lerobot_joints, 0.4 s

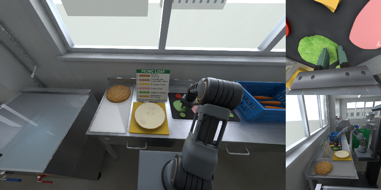R joints 19 35 100 1 45 18, 506 -153 20, 1 0 -100, -61 -79 -1, 27. Torso joints 519. Base. Camera 20 170 648, 70 3 -72, 4 -100 0
{"j1.pos": 19.1, "j2.pos": 34.6, "j3.pos": 100.3, "j4.pos": 0.5, "j5.pos": 44.7, "j6.pos": 18.1, "grip.pos": 28, "t1.pos": 518.6, "forward.pos": 0.0, "left.pos": 0.0, "turn_left.pos": 0.0}

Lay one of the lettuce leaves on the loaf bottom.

{"j1.pos": 18.0, "j2.pos": 35.4, "j3.pos": 99.6, "j4.pos": 0.5, "j5.pos": 44.6, "j6.pos": 19.2, "grip.pos": 6, "t1.pos": 518.4, "forward.pos": 0.0, "left.pos": 0.0, "turn_left.pos": 0.0}
